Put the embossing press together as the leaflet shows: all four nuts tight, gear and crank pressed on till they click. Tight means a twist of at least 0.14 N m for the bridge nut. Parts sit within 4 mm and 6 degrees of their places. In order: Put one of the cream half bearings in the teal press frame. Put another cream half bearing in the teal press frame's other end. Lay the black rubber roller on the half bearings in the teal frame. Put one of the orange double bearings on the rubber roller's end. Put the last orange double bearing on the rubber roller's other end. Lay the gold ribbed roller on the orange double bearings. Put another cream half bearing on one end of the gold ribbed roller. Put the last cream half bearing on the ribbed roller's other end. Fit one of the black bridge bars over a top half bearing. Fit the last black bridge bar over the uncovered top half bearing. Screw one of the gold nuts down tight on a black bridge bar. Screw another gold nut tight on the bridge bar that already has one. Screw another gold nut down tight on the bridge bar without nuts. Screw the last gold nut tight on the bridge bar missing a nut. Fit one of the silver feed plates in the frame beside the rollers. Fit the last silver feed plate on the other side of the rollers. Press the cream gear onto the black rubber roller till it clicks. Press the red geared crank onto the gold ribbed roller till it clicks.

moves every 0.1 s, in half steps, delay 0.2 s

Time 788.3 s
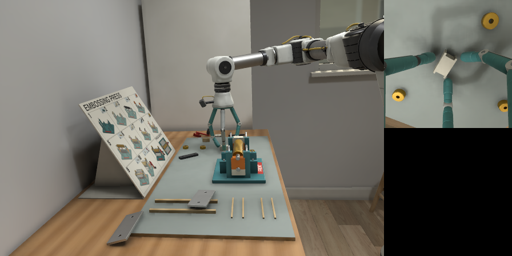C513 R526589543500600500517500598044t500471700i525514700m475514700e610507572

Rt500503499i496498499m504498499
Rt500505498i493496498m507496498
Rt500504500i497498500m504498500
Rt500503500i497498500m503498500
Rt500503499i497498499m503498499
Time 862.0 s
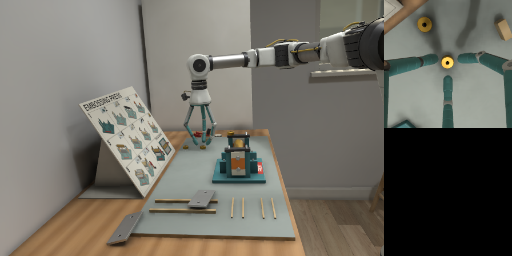C513 R506586552500600500596500529034t500476700i521512700m480512699e594509569

R501508498
hold
hold
Rt500504500i497499500m502499500
Rt500506500i495498500m504498500
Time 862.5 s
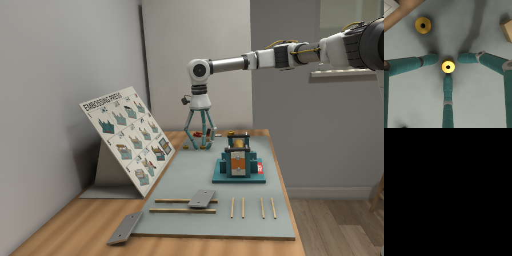C513 R506590551500600500596500529034t500476700i521512700m480512699e593510569

Rt500506500i496498500m504498500
Rt500505500i496497500m504498500
Ri496497500m504498500
Rt500505498i494497498m505497498
Rt500501500i498499500m501499500
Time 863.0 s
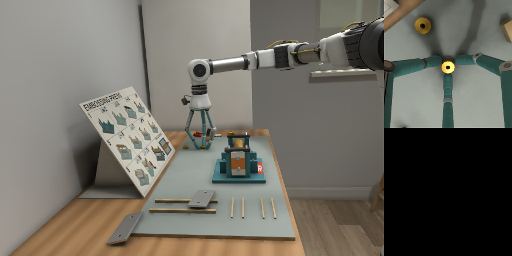C513 R506590551500600500596500529023t500483700i516509700m484509699e593510569

Rt500504499i496498499m504498499
Rt500508498i491494497m510494497
Rt500513496i485491494m516491494
Rt500510497i487493495m513492495
Rt500507497i490495496m510494496
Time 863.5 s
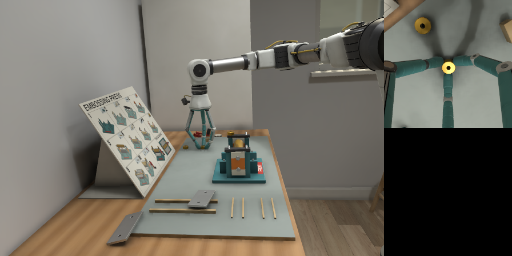C513 R506590551500600500596500529017t500486699i513507699m486508699e593510569

Rt500504499i493497498m507495498
R503494497t500502499i495499498m504497498
R503488497t500504499i493498498m506496498
R503480497500498500500i494498498
R504470493500490500500t500506498i492496497m510494496
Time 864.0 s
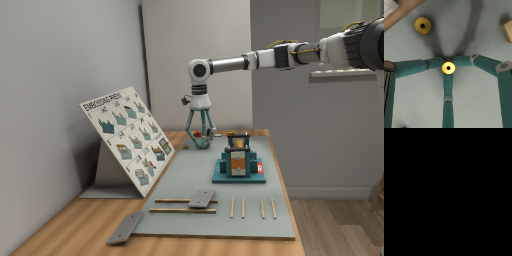C513 R506590551500600500596500529017t500486699i513507699m486508699e593510569

R509460486500478500500t500507498i491495497m511494496
R516454476500456500500
R524452466500438500500t500508497i489495496m512493495
R529454457500420500500m512493496
R533458452500408500500t500507498m511493496
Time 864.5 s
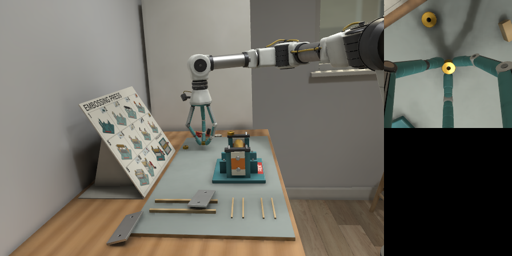C513 R507585550500600500592500539016t500487699i513507699m486508699e594509569

R536462447500402500500t500508497i487494495m514492495
R537462445500398500500t500510497i485493494m516491494
R537462445500398500500i485493495
R537462445500398500500m516490494
R539464445501398498500e508490502
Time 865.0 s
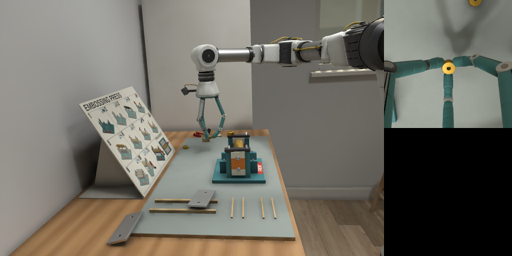C513 R513577541500600500553500585016t500487698i512507699m486508699e598508570

R539464445499398497500t500509497m515491494e508488502
R537464445499398497500i486494495m514492495
R536464447498398499500t500508497i487495495
R537464445500398500500t500508498i488495496m513493495
R537462445500398500500t500507498
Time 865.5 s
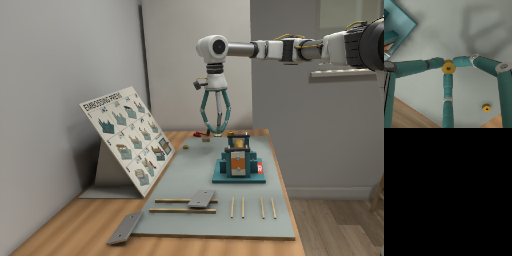C513 R520570530500600500485500599016t500487699i512507699m486508699e599506570

R537462445500398500500t500508497i487494495m515492494
R537464445501398498500t500508497m514493495
R537464445501398498500t500507498i488495496m513493496
R539466445501398498500t500508498i487494495m515492494
R537468445500398500500t500509497i485493494m517491493
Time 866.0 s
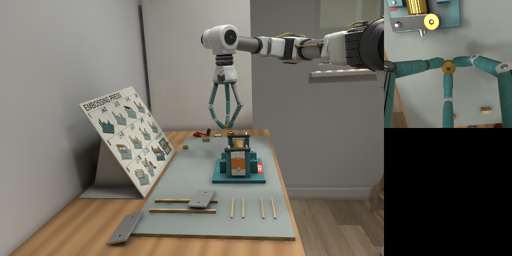C513 R527564520499600500425500566016t500487698i512507699m486508699e599505570

R539472445500398500500t500509497i486494495m515492494
R537478445500398500500t500508498i487495495m514493495e496492501
R536486447500400500500
R533496452501412498500
R528506459501426498500t500507498i488496496m512493496
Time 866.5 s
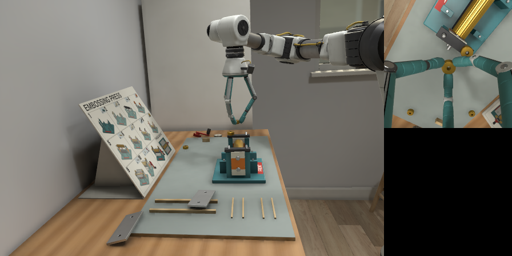C513 R534558509499600500400499501016t500487699i512507699m486508699e596504570

R520514471499448497500t500505498i490497496m511494496
R513522481498466499500t500504499i491497497m510495497
R508520490t500503499i493498498m509496497
R504518495t500505499i491497497m511495496
hold
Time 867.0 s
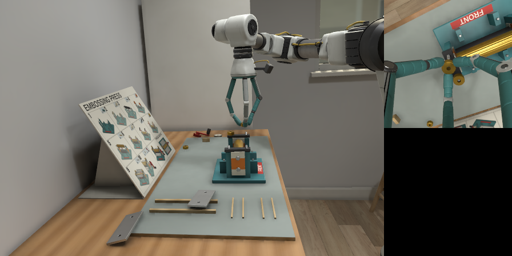C513 R539559502500600500411500455016t500487699i512508699m486508699e594504569

Rm510495496
Rt500504499i492497498m509495497
Rt500503499i493498498m508496497
Rt500502499i494498498m507496498
Ri495499498m506497498
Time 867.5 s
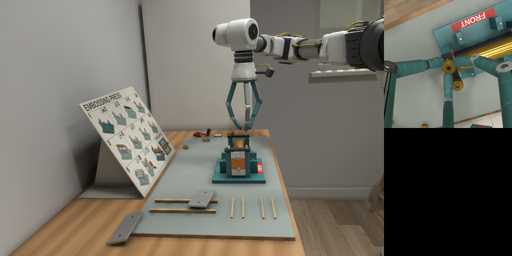C513 R539562502500600499412500452017t500487699i512508699m486509699e595505569

R503498499502500501500t500502499
Rt500504499i492497498m510495497
R505500497t500508498i488495496m514493495
R505504497t500510497i485493495m517491494
R505506497t500509497i486494495m515493494
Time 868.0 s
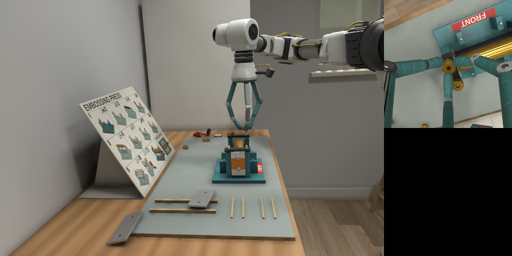C513 R539562502500600500412500452017t500486699i512508699m486509699e595505569

R505508497t500506498i489496497m512494496
R505508497t500504498i491497497m510495496
R503508497t500503499i492498498m509495497
R503506499t500502499i493498497m508496497
R503504499t500505499i490496497m512493496
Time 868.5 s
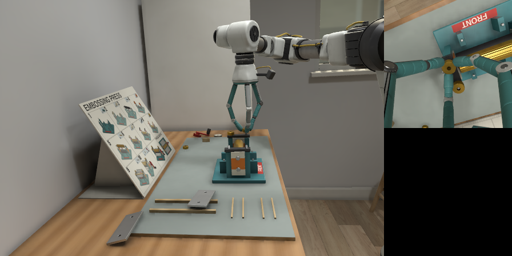C513 R540564502500600500412500452016t500487699i512508699m486509699e595505569

R503502499t500508498i487495496m514492495
Rt500510497i484494495m516491494
Rt500508497i486494495m515492494
R501500498t500506498i488495496m512493495
Rt500504499i490496497m511494496
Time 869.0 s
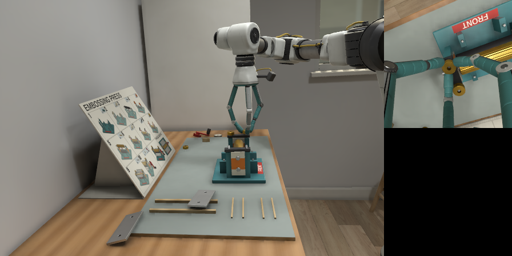C513 R540565502500600500412500452016t500487699i512508699m487509699e596505569

Rm510495497
Rm511494496
R501500498500508500500
R501500496500550500500i491497497m510495497
R501500496500596500500
R501500496500634500500
R501500496500652500500t500503499i491499497m508494497
R501500496500660500500e506494502
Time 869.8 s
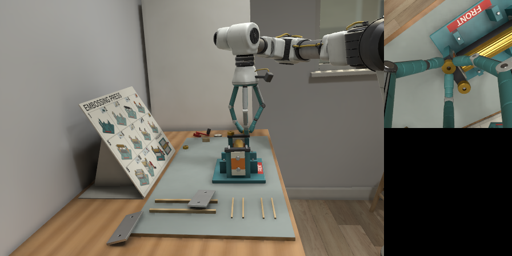C513 R540565502500600500402500480016t500487699i513507699m487509699e595505569

R501500496500662500500t500504499i490499497m509493497
R501498498500662500500t500506498i487497496m513491495
R501500498498662499500t500508497i485496495m515490494
R501500498497662501500
R501500498499662502500i485497495
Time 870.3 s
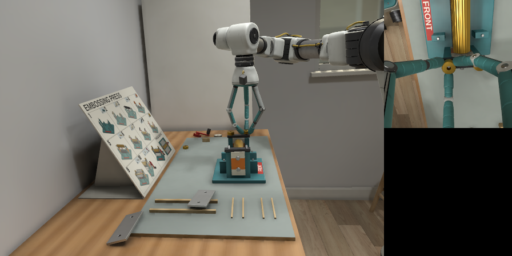C513 R540565501500600500436500577016t500487699i513507699m487509699e595505569

R500498500500662500500t500509498i483496495m516490494
R500498500500662500500t500509497m516489493
R500498500500662500500e508494502
R502500501500662500500i484497495m515491494
R503500499500660500500
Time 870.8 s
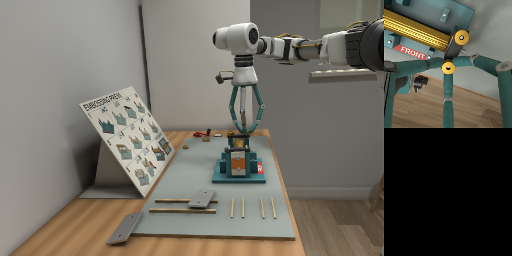C513 R539565501500600500541501591016t500487699i512507699m487508699e595505569

R503500499500660500500
R503500499500660500500
R503498499500662500500
R504500499500662500500
R504500499500662500500
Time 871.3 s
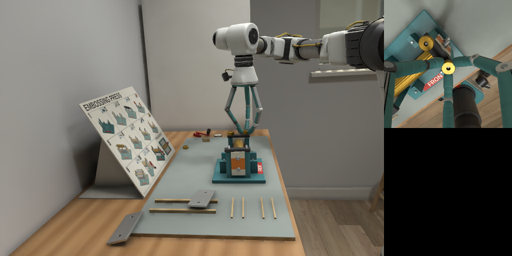C513 R539565502500600500600500505016t500487699i512507699m487508699e595505569

R504500499500662500500e510494503
R505498497500660500500
R505498497500660500500
R505500497500660500500
R503500497500662500500
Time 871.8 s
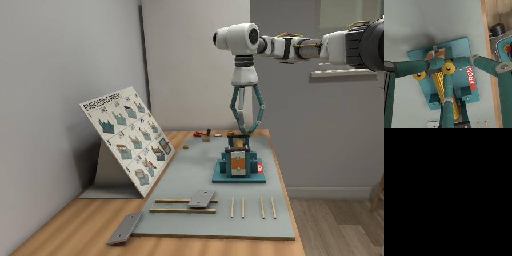C513 R540565502500600500549500413016t500487698i512507699m486508699e596505569

R503500497500654500500t500507498i488497496m512492495
R503500497500610500500t500502500i496499499m504497499
R503500497500558500500t500499500i501500500m499500500
Rt500498500i501501500m499500500
R501498498t500498500i501501500m499500500
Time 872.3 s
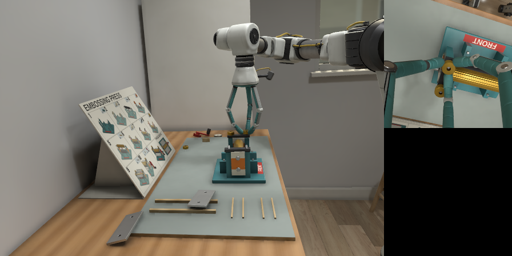C513 R540565502500600500456500410017t500487699i512508699m486509699e596505569

Rt500497500i502501500m499501500
Rt500496500i503502500m497502500
Rt500497500
Rt500497500i503501500m499500500
R501498496499492502500t500497500i502501500
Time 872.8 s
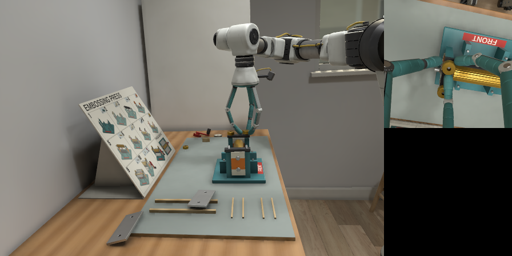C513 R540565502500600500451500413025t500482699i516510699m483511699e596505569

R499496496499450502500m500499500
R499496496500404500500
R499496496500366500500t500499501e506496502
R499498496500348500500
R501498496500340500500
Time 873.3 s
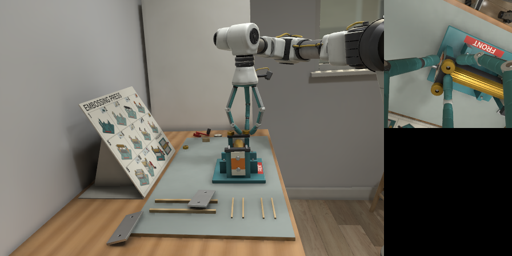C513 R540565502500600500480500402029t500479699i518511699m482510699e596505569

R501498498502338501500
R501498498502338501500
R501496498502338501500
R503498497500338500500
R503498497500338500500e513496506
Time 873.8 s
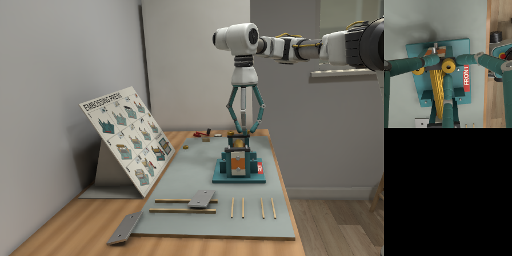C513 R539565502500600500577500437030t500478700i518511699m482510699e595505569

R503498499500338500500
R503496499500338500500
R503496499500338500500
R503498497499338502500
R501498496499338502500
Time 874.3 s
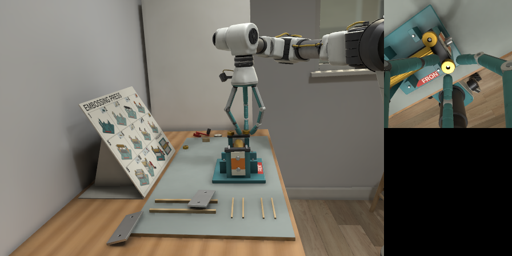C513 R540565502500600500591500541030t500478700i518511699m482510699e595505569

R501498498501338503500
R501498498502338501500e506496502
R503498499502338501500
R503496497500338500500
R503496497500338500500
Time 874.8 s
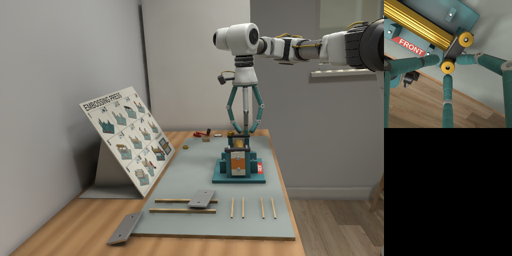C513 R539565502500600500503500600030t500478700i518511699m482510699e595505569

R501496498500338500500
R501498498500338500500
R501498498502338501500
R503498497502336501500t500503500i499499501m502499501e508496502
R503498497502336501500t500505500i497498501m504498501
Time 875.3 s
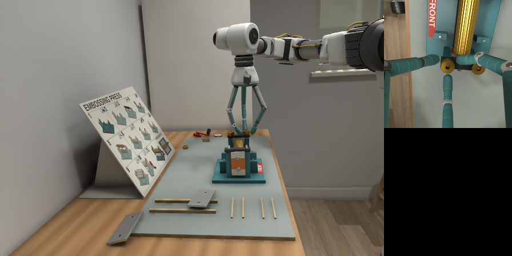C513 R539565502500600500412500547030t500478700i518511699m482510699e595505569

R503498497500346500500t500505500m504498500
R503498499500388500500t500501499i498499499m502499499
R501498498500444500500t500506498i493496497m508496497
R501498498500522500500t500511496i486492495m514492495
R501498496500588500500t500514496i484490494m517490494
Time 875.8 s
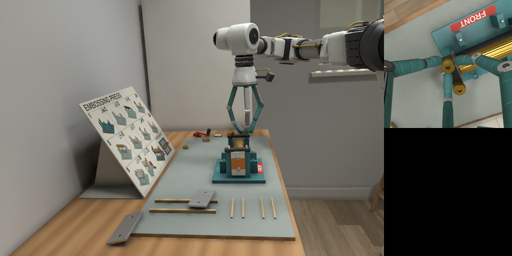C513 R540565502500600499412500453021t500483699i515509699m486508699e596505569

R501496496500632500500
R501496496500652500500i485492494
R501498496500660500500t500511497i486494495m513492495
R501498496500662500500t500512496i484493494m515491494e506496502
R501498496500664500500t500514495i483492493m517490493
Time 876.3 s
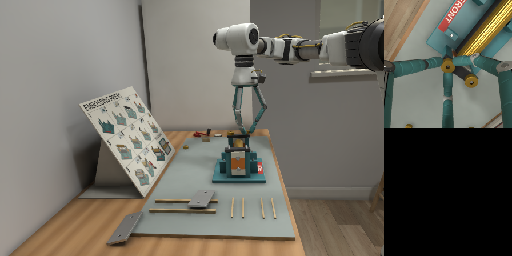C513 R540565502500600500401500516016t500485699i513507698m488507699e595506569

R501498498500664500500i482491493
R501498498500664500500m518490492
R501496498500664500500
R501496498499664502500
R501498498499664502500e513496504
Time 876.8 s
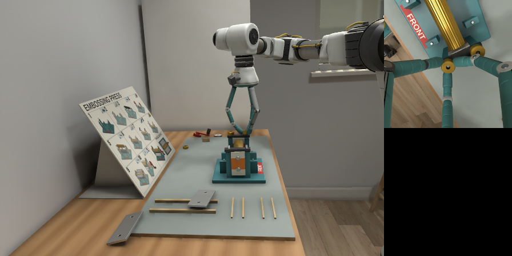C513 R540565502500600500471500596016t500486698i512508698m488506699e595505569

R501498498499664502500
R501496498500662500500
R501498498500662500500i483489493m519491493
R501498498500662500500
R503498499500664500500
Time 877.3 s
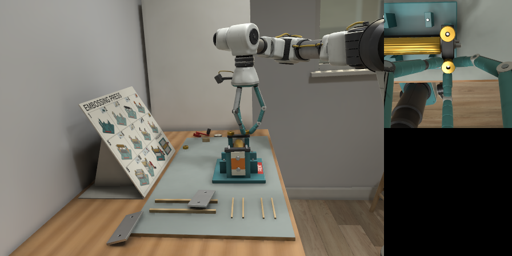C513 R540565502500600500574500568016t500486698i512508698m488506699e595505569

R503498499500664500500e510494503
R503498499500664500500
R503498499500664500500
R503498499500664500500
R503498499500664500500
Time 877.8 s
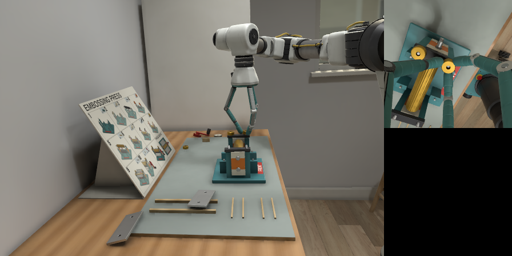C513 R539566502500600500593500463016t500486698i513507698m488507699e595505569

R503498497500662500500
R503498497500662500500
R503498497500662500500t500513496i481492493m518489492e508494502
R503498497500654500500t500510497i485494495m513491495
R501496496500610500500t500503499i495499498m504496498
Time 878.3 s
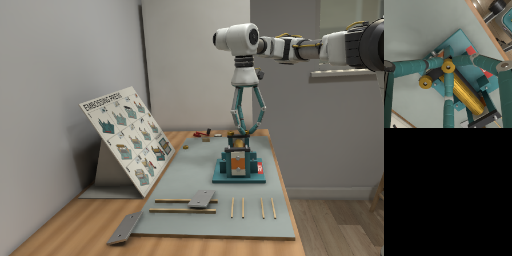C513 R539566502500600500508500400016t500486698i513505698m489509699e595505569

Rt500499500i500501500m499499500
Rt500498500i501502500m498500500
R501498498t500498500i501502500m498500500
Rt500498500i502503500m498500500
R503498499t500498500i502502500m498501500
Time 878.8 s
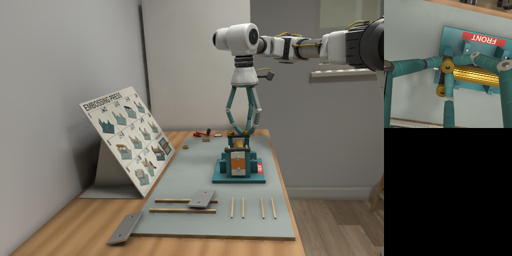C513 R540566502500600500451500413020t500484698i515506699m487509699e595504569

Rt500499500
Rt500499500i501501500m497501500
R503496497500490500500t500498501i501502501m497501501
R503496497500450500500m497500500
R503496499500402500500t500498501m498500500
R503496499500364500500
R503498499500348500500t500499500
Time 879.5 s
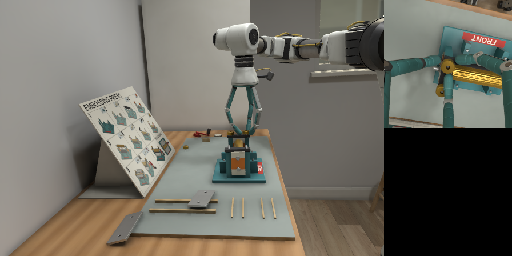C513 R540565502500600500457500410028t500480699i518510699m483511700e595504569

R501498496500340500500
R501498496499338502500
R501498496501338503500e510496503
R503498499501338503500
R503496499502338501500
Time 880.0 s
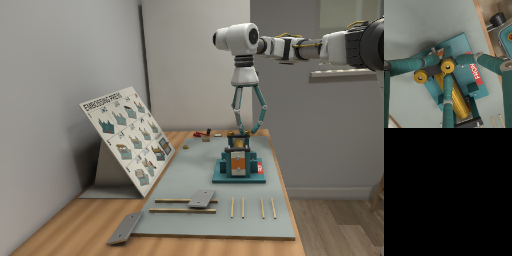C513 R540565502500600500553499415030t500479699i518510700m482511699e595505569

R503496499502338501500
R501498496500338500500
R501498496500338500500
R501498496500338500500
R503498499502338501500e510496503
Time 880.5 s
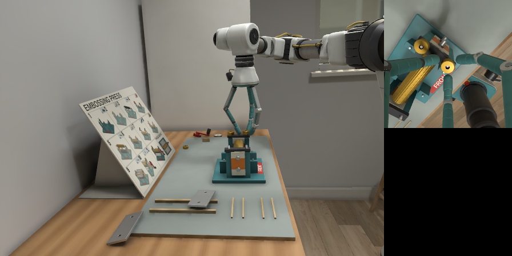C513 R540565502500600500600500509030t500479699i518510700m482511699e595505569

R503498499502336501500
R503496499500336500500
R501498496500338500500
R501498498500338500500
R501498498500338500500
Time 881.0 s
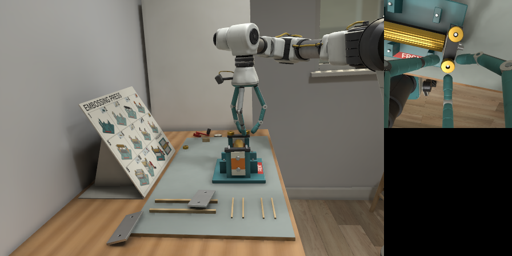C513 R540565502500600500535500594030t500479699i518510700m482511699e595505569

R503498499500338500500
R503496499500338500500
R503498497500338500500e508498502
R503498497502336501500
R501496496502336501500t500503500i497499500m502499500
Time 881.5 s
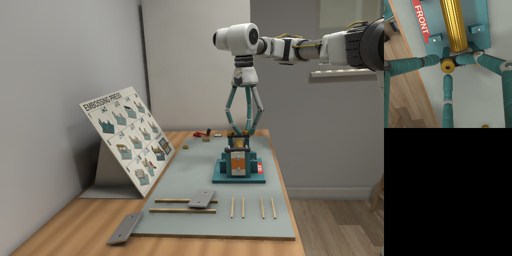C513 R540565502500600500432500573030t500479699i518510700m482511699e595506569

R501496498500338500500t500505500i495498500m504498500
R501496498500346500500t500505500i495497500
R503498499500388500500t500504500m504498500
R503498499500442500500t500503499i495497498m504497499
R503498499500522500500t500509497i488493495m511494496e506494500
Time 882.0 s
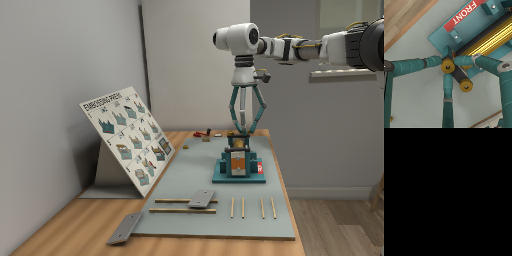C513 R540565502500600500404500471021t500483699i514509700m485509699e595506569

R501498498500588500500t500510496i487492494m512493495
R501498498500634500500i488493495
R501498496500654500500i487495495
R503496497500660500500i485496495m510492496
R503496499500662500500t500510497i483495494m512490495
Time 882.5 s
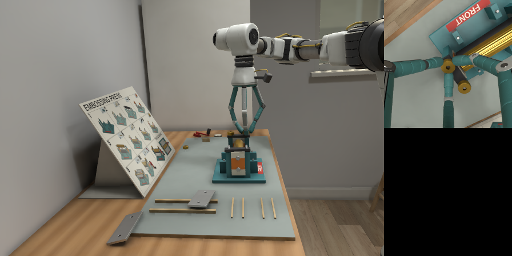C513 R540566502500600500401500483016t500486698i513506699m488508698e595505569

R503496499500662500500t500512496i482493493m514489494e511494504
R503498499500664500500i481493493m515489493
R503496499500664500500
R503498499500664500500
R503496499500664500500
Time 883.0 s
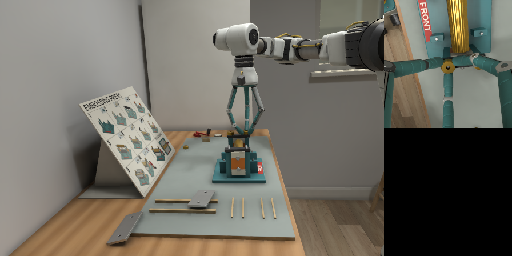C513 R540566502500600500441500580016t500486698i513506699m488508698e595505569

R503496499500662500500
R503496497500662500500
R503496497500662500500
R503498497500664500500i481495493m515489493e508494502
R503498497500664500500
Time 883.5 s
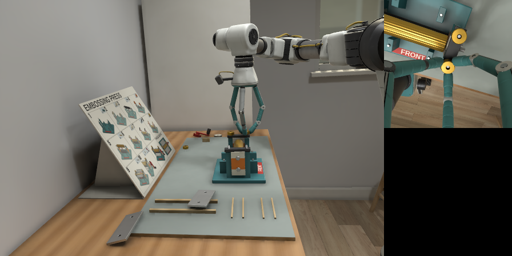C513 R539566502500600500546500589016t500486698i512506699m488508698e595505569

R503496497500664500500
R503498497500664500500
R503496497500664500500
R503496497500662500500
R503498497500662500500
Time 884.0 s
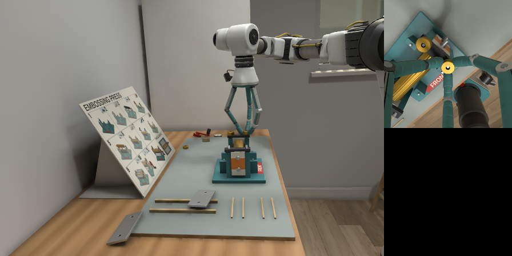C513 R540566502500600500600500497016t500486698i512507699m487507698e596505569

R501498496500662500500e509496505
R501496496500664500500
R501496496500664500500
R501496496500664500500
R501498496500654500500t500509497i486496495m512492495
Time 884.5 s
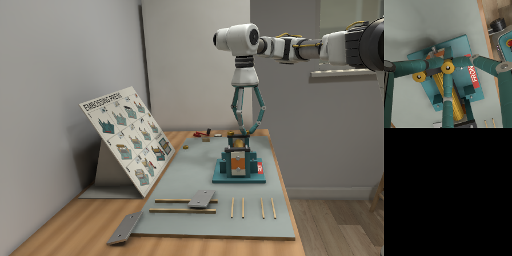C513 R540566502500600500541500409016t500486698i512507698m487507698e595505569

R501498498500610500500t500503499i495499499m504497499
Rt500499500i501500500m499500500
R501496498499522502500t500499500i501501500m499501500
Rt500498500i501501500m498501500
Rt500498500i501502500m498501500
